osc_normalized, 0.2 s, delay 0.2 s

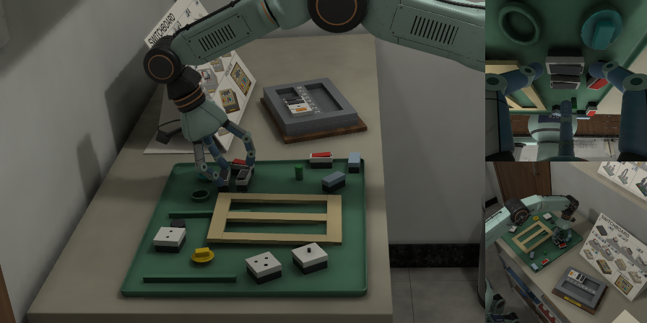R 554 -80 47, -38 0 -92, -45 -87 19, 65, tips 0 -41 147, 35 20 146, -35 20 146. Base. Camera 293 1327 770, 15 -88 -45, -99 -12 -9

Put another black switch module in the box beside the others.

[0.000, 0.000, 0.000, 0.000, 0.000, 0.000, 0.34, 0.000, -0.031, 0.000, 0.028, 0.018, 0.000, -0.028, 0.018, 0.000, 0.000, 0.000, 0.000]
